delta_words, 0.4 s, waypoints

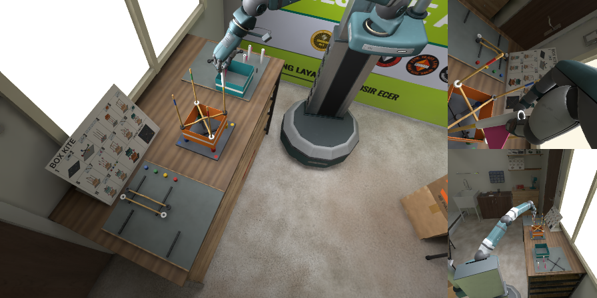R -26 680 699, -13 98 15, -77 -1 -64, 1, tips 15 35 124, 16 59 125, 6 42 67. Base. Camera 1076, -3 88 48, 100 3 0

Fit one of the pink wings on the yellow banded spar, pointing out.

R left 1 down 27 away 1 tipnear 13 cw 20 tipright 7 close 1t500507498i501494498m500500501 B500500500
